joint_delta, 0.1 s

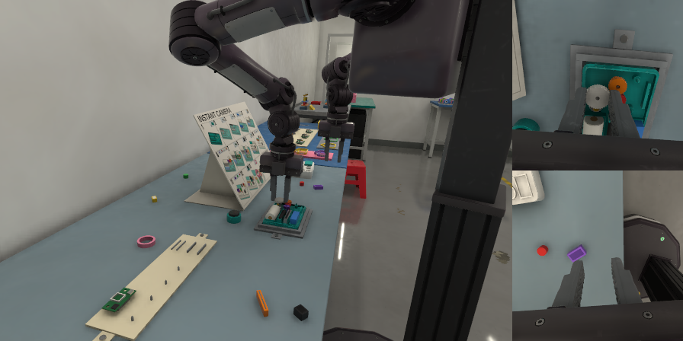R joints 88 65 -122 131 -64 -22 41, 289 -241 110, 0 0 -100, -94 -34 0, 30. L joints 76 19 -115 107 -65 -22 -73, 314 41 50, 0 0 -100, -94 -34 0, 25. Torso joints 779. Base. Camera -124 741 391, 57 -76 -31, -80 -61 3

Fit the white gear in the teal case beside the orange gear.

L497499498496503498496475 B500500500
